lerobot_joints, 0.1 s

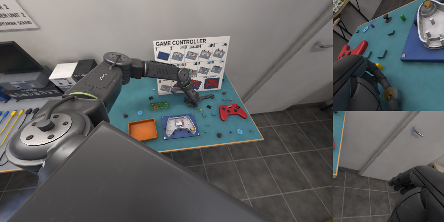R joints -62 68 89 125 88 -81 13, 350 -456 290, 0 0 -100, 100 0 0, 81, tips 13 -10 103, 18 89 104, 3 89 105, -11 90 102, -24 88 86. L joints 75 34 -101 77 119 -49 -70, 517 90 10, 0 0 -100, 9 100 0, 9, tips 15 -23 91, 15 -53 92, 5 -37 56, -8 -34 50, -18 -34 46. Torso joints 765. Base. Head 29 59. Camera 113 31 570, 45 25 -85, 48 -88 0
{"right_j1.pos": -62.0, "right_j2.pos": 68.2, "right_j3.pos": 89.3, "right_j4.pos": 124.9, "right_j5.pos": 87.7, "right_j6.pos": -80.7, "right_j7.pos": 13.3, "right_grip.pos": 100, "right_thumb_x.pos": 12.5, "right_thumb_y.pos": -10.3, "right_thumb_z.pos": 103.3, "right_index_x.pos": 17.8, "right_index_y.pos": 89.0, "right_index_z.pos": 104.3, "right_middle_x.pos": 3.3, "right_middle_y.pos": 89.5, "right_middle_z.pos": 105.3, "right_ring_x.pos": -10.6, "right_ring_y.pos": 89.9, "right_ring_z.pos": 102.2, "right_little_x.pos": -23.7, "right_little_y.pos": 87.8, "right_little_z.pos": 85.8, "left_j1.pos": 74.8, "left_j2.pos": 34.2, "left_j3.pos": -101.0, "left_j4.pos": 77.2, "left_j5.pos": 118.9, "left_j6.pos": -48.7, "left_j7.pos": -69.6, "left_grip.pos": 11, "left_thumb_x.pos": 14.6, "left_thumb_y.pos": -23.5, "left_thumb_z.pos": 90.8, "left_index_x.pos": 15.2, "left_index_y.pos": -52.6, "left_index_z.pos": 92.0, "left_middle_x.pos": 5.2, "left_middle_y.pos": -36.8, "left_middle_z.pos": 56.1, "left_ring_x.pos": -8.5, "left_ring_y.pos": -34.4, "left_ring_z.pos": 50.4, "left_little_x.pos": -17.8, "left_little_y.pos": -33.7, "left_little_z.pos": 45.7, "t1.pos": 764.9, "forward.pos": 0.0, "left.pos": 0.0, "turn_left.pos": 0.0, "pan.pos": 28.8, "tilt.pos": 58.6}

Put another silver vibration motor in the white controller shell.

{"right_j1.pos": -61.9, "right_j2.pos": 68.2, "right_j3.pos": 89.4, "right_j4.pos": 124.9, "right_j5.pos": 87.7, "right_j6.pos": -80.8, "right_j7.pos": 13.3, "right_grip.pos": 100, "right_thumb_x.pos": 12.5, "right_thumb_y.pos": -10.3, "right_thumb_z.pos": 103.3, "right_index_x.pos": 17.8, "right_index_y.pos": 89.0, "right_index_z.pos": 104.3, "right_middle_x.pos": 3.3, "right_middle_y.pos": 89.5, "right_middle_z.pos": 105.3, "right_ring_x.pos": -10.6, "right_ring_y.pos": 89.9, "right_ring_z.pos": 102.2, "right_little_x.pos": -23.7, "right_little_y.pos": 87.8, "right_little_z.pos": 85.8, "left_j1.pos": 78.4, "left_j2.pos": 36.1, "left_j3.pos": -101.8, "left_j4.pos": 81.3, "left_j5.pos": 120.4, "left_j6.pos": -51.6, "left_j7.pos": -70.6, "left_grip.pos": 0, "left_thumb_x.pos": 14.4, "left_thumb_y.pos": -25.1, "left_thumb_z.pos": 89.1, "left_index_x.pos": 14.9, "left_index_y.pos": -48.7, "left_index_z.pos": 90.0, "left_middle_x.pos": 5.2, "left_middle_y.pos": -36.9, "left_middle_z.pos": 56.7, "left_ring_x.pos": -8.5, "left_ring_y.pos": -34.9, "left_ring_z.pos": 50.1, "left_little_x.pos": -17.5, "left_little_y.pos": -34.2, "left_little_z.pos": 44.8, "t1.pos": 764.5, "forward.pos": 0.1, "left.pos": -0.1, "turn_left.pos": 0.0, "pan.pos": 28.8, "tilt.pos": 58.6}
